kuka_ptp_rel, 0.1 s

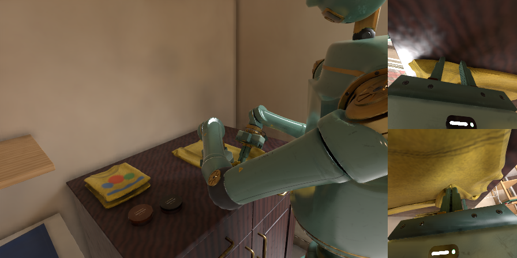R joints -11 27 11 126 97 -108 -16, 331 -249 26, 26 56 -79, -91 42 0, 3. L joints 54 -6 -69 76 90 -109 -9, 386 -127 17, -10 -22 -97, 91 -42 0, 35. Torso joints 401. Base. Camera 197 589 487, 35 -87 -35, -93 -36 -6

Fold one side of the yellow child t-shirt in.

R: GRIP(0.7)
